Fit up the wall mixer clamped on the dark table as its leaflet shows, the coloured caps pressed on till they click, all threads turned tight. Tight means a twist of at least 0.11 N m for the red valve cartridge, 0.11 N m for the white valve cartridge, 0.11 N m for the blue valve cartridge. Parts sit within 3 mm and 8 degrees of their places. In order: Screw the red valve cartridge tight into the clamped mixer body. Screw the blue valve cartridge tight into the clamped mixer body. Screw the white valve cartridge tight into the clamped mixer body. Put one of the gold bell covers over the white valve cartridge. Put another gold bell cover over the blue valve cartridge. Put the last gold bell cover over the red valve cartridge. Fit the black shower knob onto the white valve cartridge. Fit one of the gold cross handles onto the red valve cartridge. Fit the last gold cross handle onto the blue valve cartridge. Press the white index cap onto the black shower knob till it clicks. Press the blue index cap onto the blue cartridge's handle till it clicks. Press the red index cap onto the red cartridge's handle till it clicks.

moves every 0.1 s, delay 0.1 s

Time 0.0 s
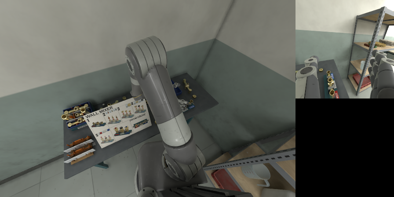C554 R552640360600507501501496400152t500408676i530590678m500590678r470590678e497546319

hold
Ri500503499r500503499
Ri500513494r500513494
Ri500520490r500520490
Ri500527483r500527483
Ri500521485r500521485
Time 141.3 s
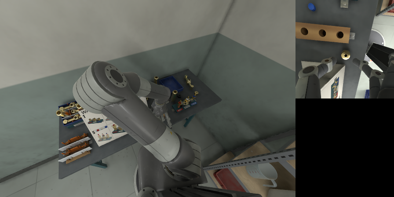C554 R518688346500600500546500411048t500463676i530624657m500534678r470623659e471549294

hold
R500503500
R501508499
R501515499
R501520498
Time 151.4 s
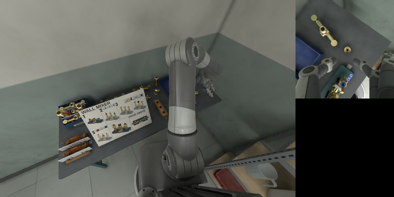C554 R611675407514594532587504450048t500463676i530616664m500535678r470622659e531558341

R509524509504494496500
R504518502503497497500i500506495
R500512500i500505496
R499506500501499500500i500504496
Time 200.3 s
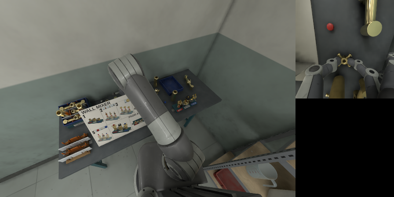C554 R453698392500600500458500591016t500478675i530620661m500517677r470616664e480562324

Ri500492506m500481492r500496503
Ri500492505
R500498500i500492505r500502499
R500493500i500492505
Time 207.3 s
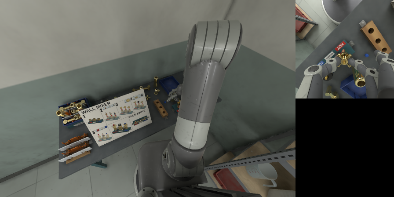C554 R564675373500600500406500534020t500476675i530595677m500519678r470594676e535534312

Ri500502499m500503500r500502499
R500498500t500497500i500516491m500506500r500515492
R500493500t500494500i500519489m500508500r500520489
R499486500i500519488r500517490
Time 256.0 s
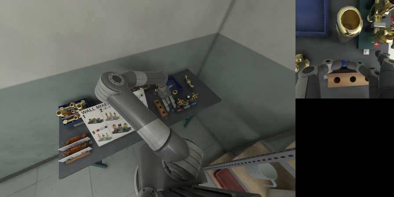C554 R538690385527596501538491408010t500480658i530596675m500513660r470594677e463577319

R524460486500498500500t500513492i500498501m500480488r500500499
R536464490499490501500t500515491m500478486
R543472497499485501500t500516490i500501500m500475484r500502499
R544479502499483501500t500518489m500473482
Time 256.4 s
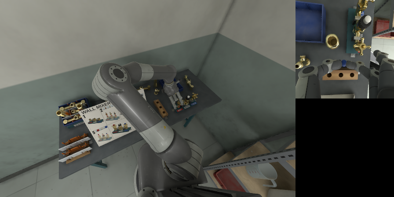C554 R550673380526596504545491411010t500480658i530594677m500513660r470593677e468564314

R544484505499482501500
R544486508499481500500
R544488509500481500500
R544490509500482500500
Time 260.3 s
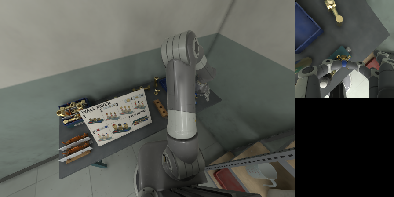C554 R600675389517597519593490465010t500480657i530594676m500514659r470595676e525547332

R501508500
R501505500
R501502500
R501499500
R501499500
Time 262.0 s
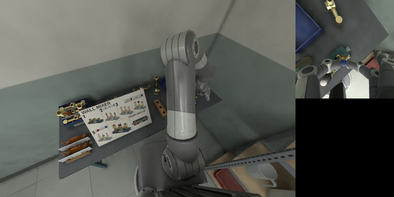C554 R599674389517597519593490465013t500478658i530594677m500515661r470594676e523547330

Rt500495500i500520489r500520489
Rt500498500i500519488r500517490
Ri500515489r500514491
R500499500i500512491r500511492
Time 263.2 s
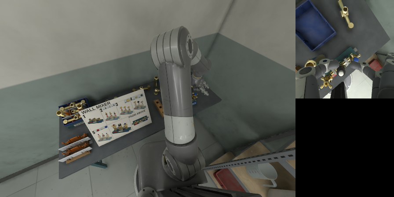C554 R584664394516596521595490471029t500473658i530622659m500525661r470621660e514542322

R449501515504493502500
R449502515504493502500i500504496r500503497
R449502515504492502500
R449502515504492503500
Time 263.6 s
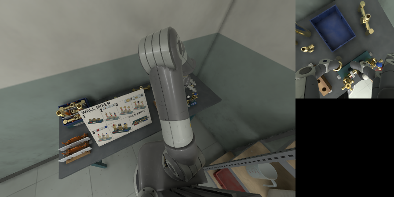C554 R561664401512595528598493481029t500473658i530622659m500525661r470625657e506540317

R450502515505492503500
R450502515505492503500
R449501514505491503500
R449501515504491503500
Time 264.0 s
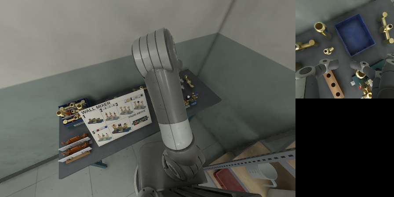C554 R539665408505593535600498493029t500473658i530622659m500525661r470625657e502540313

R450502515504491503500
R449502515503491503500
R449501515503492503500
R449502514502492502500e484509503
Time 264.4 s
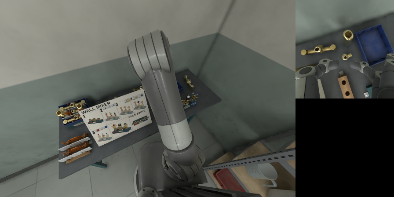C554 R516666415496591540600501506029t500473658i530622659m500525661r470625657e499540313

R449502512501492501500
R447502507500491500500
R448501499499491499500
R449501491498492499500
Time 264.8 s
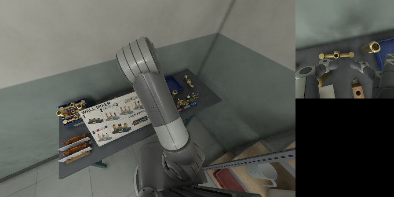C554 R493667420490591540598502519029t500473658i530622659m500525661r470625657e491545313

R452501481496493498500
R455501473494492497500
R460501466493492496500
R464501462493493496500
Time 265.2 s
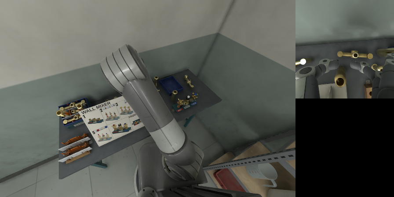C554 R471668413489594533595501531029t500473658i530622659m500525661r470625657e482547308

R466501460492493495500
R467501459491493494500
R467503459490493493500
R467506459490493493500
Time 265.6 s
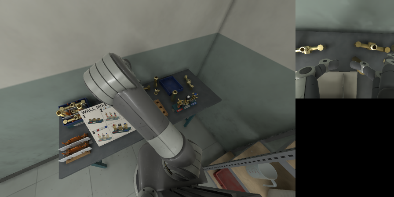C554 R455668395493597521591498541029t500473658i530622659m500525661r470625657e475548298

R468514462490494493500
R471523465491494493500e476520493
R476533472492494494500
R483538480492495495500
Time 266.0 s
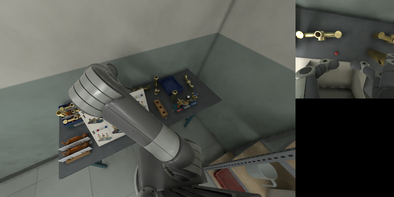C554 R441674378502600507586494550029t500473658i530622659m500525661r470625657e466553293

R492535490494497496500
R497528496496498497500
R499519498
R500511500
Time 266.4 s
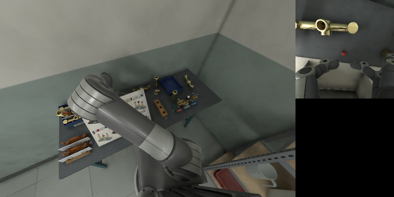C554 R436689372509600498583493555029t500473658i530622659m500525661r470625657e458564297

R500505500500499501500
R500502500
R500501500500500500500
hold
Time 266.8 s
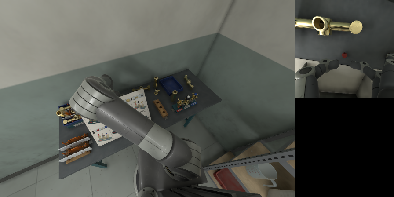C554 R436693372509600498582494556029t500473658i530622659m500525661r470625657e458566298

hold
hold
R501502500
R501505500
R501511501
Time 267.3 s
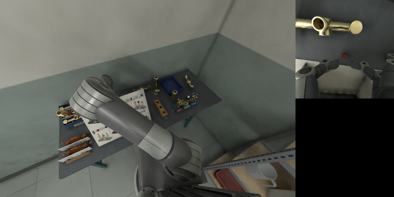C554 R436693372509600498583494556029t500473658i530622659m500525661r470625657e457566298

R500515502
R500517501
R500516500
R501512500
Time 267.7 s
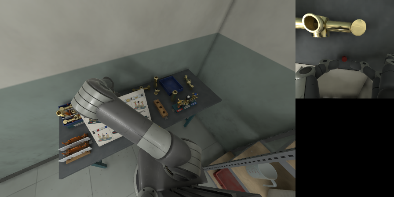C554 R436699372509600498583494556029t500473658i530622659m500525661r470625657e456570300

R500508500
R500504500
R500502500
hold
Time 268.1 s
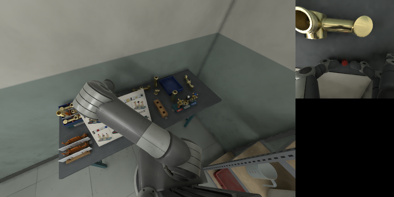C554 R436703372509600498582494556029t500473658i530622659m500525661r470625657e455572301

hold
hold
Rt500505500i500503498m500494500
hold
Rm500494499
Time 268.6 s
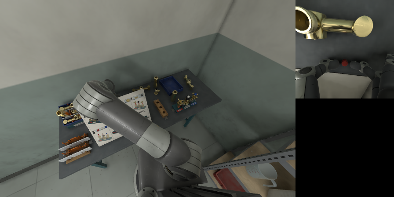C554 R436703372509600498583494556027t500474658i530623659m500524661r470625657e455572301

Rt500504499m500494499
Rt500503500m500494500
Rt500503500m500495500
Rt500504500m500495500
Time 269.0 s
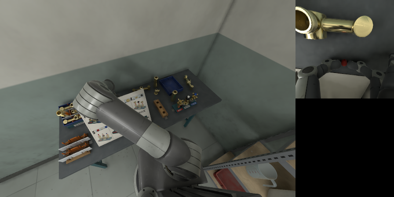C554 R436703372509600498583494556014t500479658i530625657m500516660r470625657e455572301

Rt500501499i500499501m500498499r500499501
Rt500502497i500494505m500495496r500494505
Rt500504496i500493506m500491494r500493506
Ri500492506r500492506
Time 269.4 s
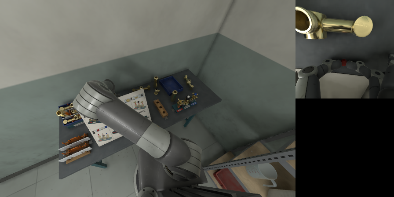C554 R436703372509600498583494556011t500479658i530621660m500514659r470622660e455572301

Rt500506497i500492506m500491496r500492506
Rt500506498i500492506r500492506
Ri500492505r500492505
Ri500492505r500492505
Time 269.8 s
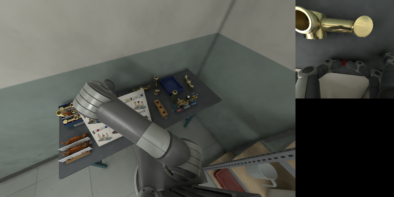C554 R436703372509600498583494556010t500480658i530612667m500513659r470612667e455572301

R500496500t500510495i500492505m500485492r500492505
R500490500t500516491i500492505m500476485r500492505
R502479500t500517490i500492505m500474483r500492504
R505466502501500499500t500518489i500494503m500473482r500494503
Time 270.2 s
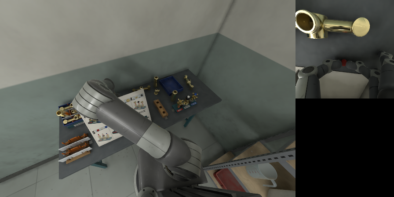C554 R437700372509600498583494556010t500480658i530602673m500513660r470602673e456571301

R509457504501499497500i500496502r500495502
R514452506501498495500i500497501r500496502
R520452508501499495500i500497501
R526455511501501496500e512482492
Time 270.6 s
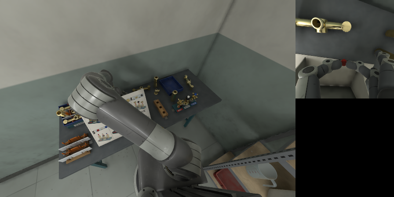C554 R441681374513599500581489557010t500480658i530597675m500513660r470596676e460562296

R535463513500504496500
R543473513499507497500
R548482514498509499500
R551486514498511500500
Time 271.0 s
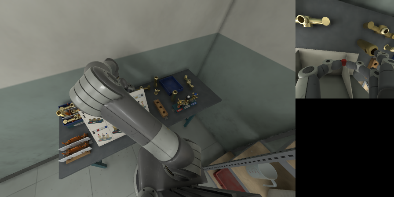C554 R458666380517599499585486551010t500480658i530595676m500513660r470595676e467553294

R552490512497512500500
R553492510498513500500
R553493508499514500500
R553493506499514500500
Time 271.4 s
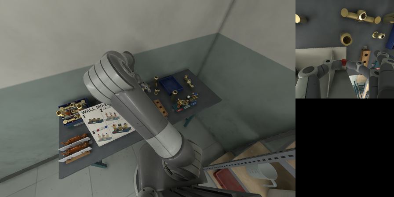C554 R481662384515599493593488534009t500480658i530595676m500513660r470595676e475549300

R553495504499515500500
R554496503500515500500
R554497500501514500500e513496508
R554497496501513500500e513495507
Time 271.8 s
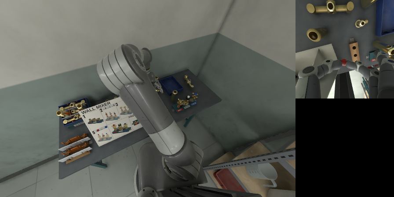C554 R505660385513599489599489512009t500481658i530595676m500513661r470595676e482546306

R553498493502512501500e516493506
R553499491502511501500
R553500489502511501500
R553500488502510500500
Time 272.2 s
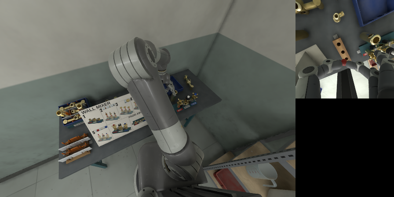C554 R528659382509599490599491493009t500481658i530595676m500514661r470595676e489543308

R552501488502510500500
R552502488502510501500t500517490m500472480
R551506488502510501500
R547512489501509501500
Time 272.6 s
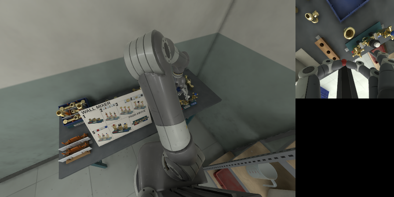C554 R552660376505600492597493478009t500481658i530595676m500513661r470595676e498540312

R536517491501508500500
R521520495500505500500
R509518498500503500500
R503513500
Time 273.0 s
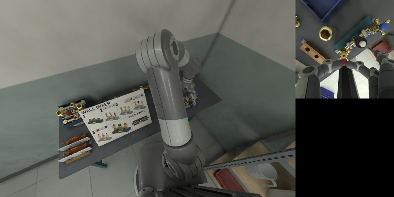C554 R565668372503600492595494468009t500481658i530595676m500513661r470595676e505543319

R500507500500500499500
R499503499
R499502500
hold
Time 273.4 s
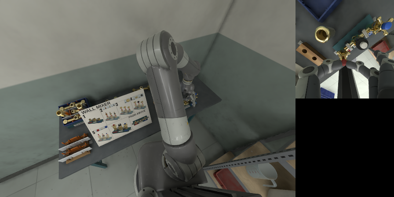C554 R565671372504600492594494467009t500481658i530595676m500513661r470595676e505545322

hold
R500499500
hold
hold
hold
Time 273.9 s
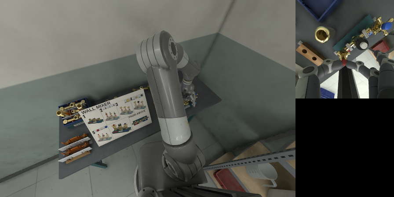C554 R565671373504600492594494467009t500481658i530595676m500513661r470595676e505545322

R500501500
R500503500
R500505500
R500506499
R500505499
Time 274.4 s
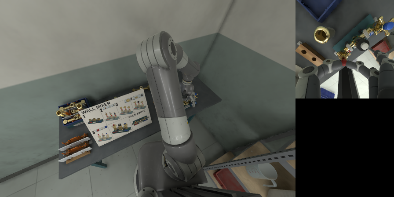C554 R565672373504600492594494467009t500481658i530595676m500513661r470595676e505545323

R500506499499501500500
R501505500
R500500500500500500500
hold
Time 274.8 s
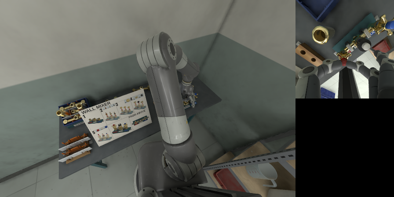C554 R565674373504600491594494467009t500481658i530595676m500514661r470595676e505546324

hold
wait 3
R501501500
R501503500
R501505500
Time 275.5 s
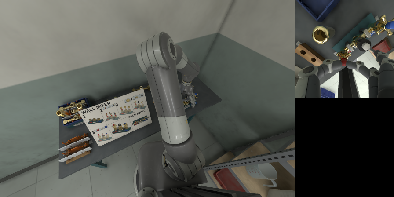C554 R565674373504600491594494467009t500481658i530595676m500514661r470595676e505546324

R501507500
R501510500
R501512500
R501514500
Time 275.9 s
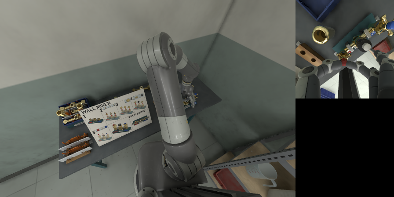C554 R565674373503600492594494467010t500480657i530595676m500514660r470595676e506547325

R501514500
R501514500
Rm500472483
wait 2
R501509500
R501506500
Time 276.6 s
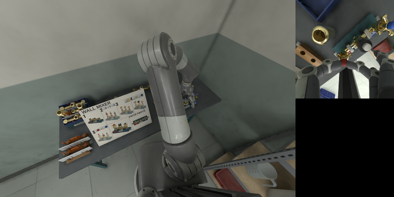C554 R565675373503600492594494467011t500480656i530595676m500514659r470595676e506547326

R501502500
R501500500
R501500500
R501500500
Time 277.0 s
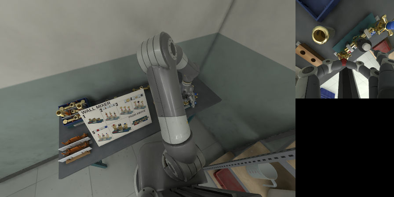C554 R565674373503600491594494467009t500480658i530595676m500513661r470595676e505546324

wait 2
R501499500t500510495m500485491
R501498500t500500499m500499500
Rt500498500m500501500
Rt500497500m500503500
